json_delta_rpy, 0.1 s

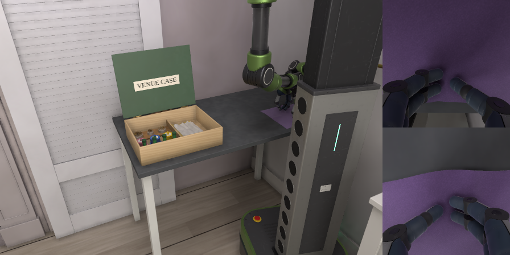R 439 -87 17, 0 0 -100, 19 -98 0, 8, tips 0 -13 145, 12 13 146, -12 13 146. L 282 -118 17, 0 -1 -100, 19 -98 1, 10, tips 0 14 145, 12 -13 146, -12 -13 146. Base. Camera -1005 655 715, 88 -12 -46, -16 -99 -4

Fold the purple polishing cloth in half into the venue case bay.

{"right": {"grip": 0.14, "middle": {"middle_x": 0.0, "middle_y": 1.0, "middle_z": -0.6}}, "left": {"grip": 0.12, "index": {"index_x": 0.0, "index_y": -2.0, "index_z": 1.1}, "middle": {"middle_x": 0.0, "middle_y": -1.4, "middle_z": 1.2}}}
